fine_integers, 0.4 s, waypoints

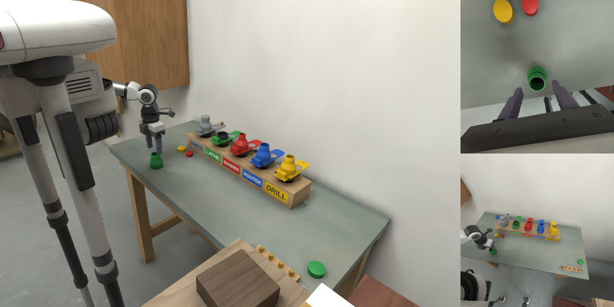R 509 123 88, 1 0 -100, -8 -100 0, 58. Base. Camera -78 -742 640, 68 54 -49, 64 -77 3
50900,12306,8836,-31362,1329,-115,5847,0,0,0

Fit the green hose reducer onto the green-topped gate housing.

51128,12229,5044,-31369,1331,10,5847,-5,9,4
